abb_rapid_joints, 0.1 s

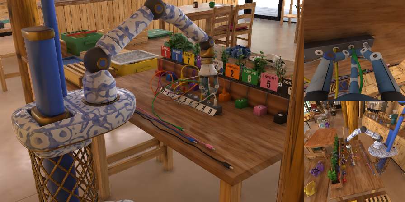R joints 1 52 -9 80 -11 57 121, 569 -131 895, -16 -26 -95, -50 -81 30, 6, tips 0 -12 144, 10 5 146, -9 5 146. Torso joints 577. Base. Camera -519 -1250 1505, 52 77 -38, 82 -57 -4
MoveAbsJ [1.4,51.7,-8.7,79.6,-11.0,57.1,120.9], vmax, fine, tool0;
g_MoveTo 6.1;
Set_thumb [0.0,-12.3,144.5];
Set_index [9.6,4.7,145.5];
Set_middle [-9.0,4.7,145.6];
Set_torso [577.4];
Set_base [0.0,0.0,0.0];

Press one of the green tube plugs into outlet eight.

MoveAbsJ [1.4,52.2,-8.8,79.8,-10.9,56.4,121.0], vmax, fine, tool0;
g_MoveTo 39.3;
Set_thumb [0.0,16.8,123.4];
Set_index [-28.7,-16.7,106.5];
Set_middle [29.1,-16.8,106.6];
Set_base [0.0,-0.1,0.0];
